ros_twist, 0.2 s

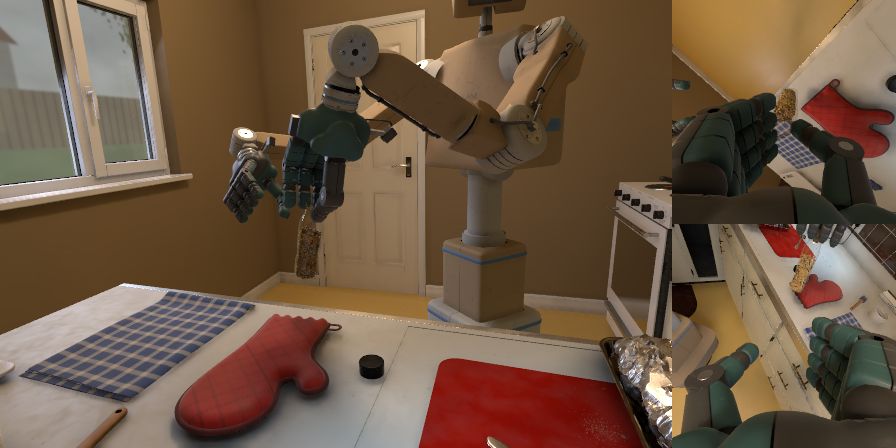R 662 -75 1091, -2 80 -60, 91 26 32, 75, tips 0 -52 180, 43 49 183, 14 49 183, -14 49 183, -43 49 183. L 645 250 1142, 14 -37 -92, 8 93 -36, 19, tips 0 23 179, 43 -21 183, 14 -21 183, -14 -21 183, -43 -21 183. Camera 889 921 1259, -38 -90 -22, -92 40 -5

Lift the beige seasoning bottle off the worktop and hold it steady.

right_twist: {linear: {x: -0.001, y: 0.080, z: -0.009}, angular: {x: 0.39, y: 0.26, z: -0.51}}
right_gripper: {position: 0.075}
right_thumb: {thumb_x: 0.000, thumb_y: 0.000, thumb_z: 0.000}
right_index: {index_x: 0.000, index_y: 0.000, index_z: 0.000}
right_middle: {middle_x: 0.000, middle_y: 0.000, middle_z: 0.000}
right_ring: {ring_x: 0.000, ring_y: 0.000, ring_z: 0.000}
right_little: {little_x: 0.000, little_y: 0.000, little_z: 0.000}
left_twist: {linear: {x: 0.053, y: -0.184, z: 0.002}, angular: {x: -0.04, y: -0.01, z: -0.38}}
left_gripper: {position: 0.004}
left_thumb: {thumb_x: 0.000, thumb_y: 0.000, thumb_z: 0.000}
left_index: {index_x: 0.000, index_y: 0.000, index_z: 0.000}
left_middle: {middle_x: 0.000, middle_y: 0.000, middle_z: 0.000}
left_ring: {ring_x: 0.000, ring_y: 0.000, ring_z: 0.000}
left_little: {little_x: 0.000, little_y: 0.000, little_z: 0.000}
